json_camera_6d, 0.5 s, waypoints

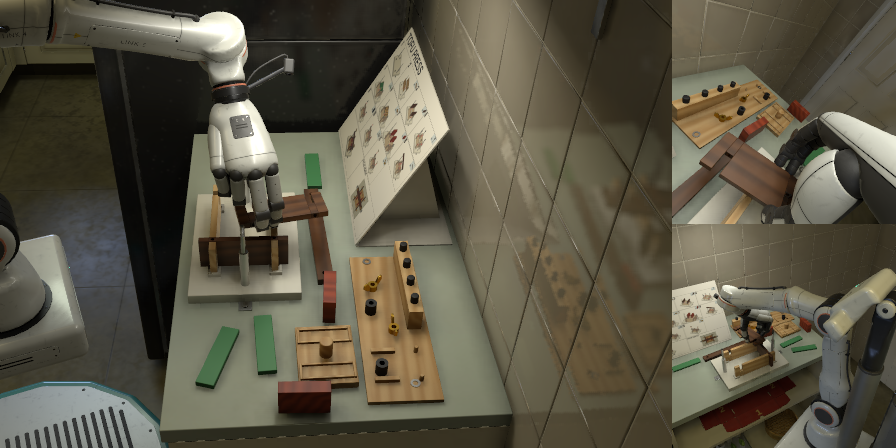R -132 -29 1340, 1 76 65, 29 62 -73, 55, tips 22 26 177, 34 102 178, 9 101 177, -14 61 80, -31 59 72. Base. Camera 950, 3 -78 -62
{"arm": {"position": [-0.132, -0.029, 1.340], "rotation": [0.956, -0.198, 0.217, 0.294, 0.615, -0.732], "gripper": 0.055, "thumb": [0.022, 0.026, 0.177], "index": [0.034, 0.102, 0.178], "middle": [0.009, 0.101, 0.177], "ring": [-0.014, 0.061, 0.080], "little": [-0.031, 0.059, 0.072]}, "base": [0.000, 0.000, 0.000]}

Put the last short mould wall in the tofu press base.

{"arm": {"position": [-0.198, -0.065, 1.405], "rotation": [0.993, -0.081, 0.086, 0.117, 0.648, -0.753], "gripper": 0.040, "thumb": [0.023, 0.045, 0.173], "index": [0.033, 0.092, 0.176], "middle": [0.009, 0.092, 0.174], "ring": [-0.014, 0.062, 0.079], "little": [-0.030, 0.059, 0.072]}, "base": [0.000, 0.000, 0.000]}
